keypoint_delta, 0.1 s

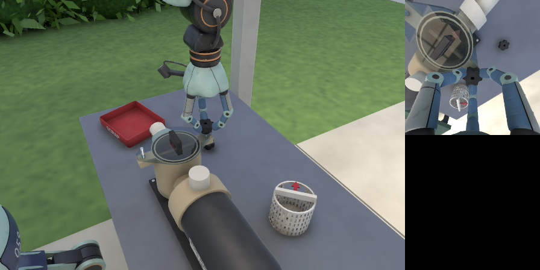R 0 399 535, -1 100 0, 75 1 66, 25, tips 0 -20 146, 17 12 145, -18 11 146. Base. Camera 1248, -1 63 78, 100 2 0

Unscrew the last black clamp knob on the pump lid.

R500498500518500483482500517t500535477i463475466m540477464 B500500500
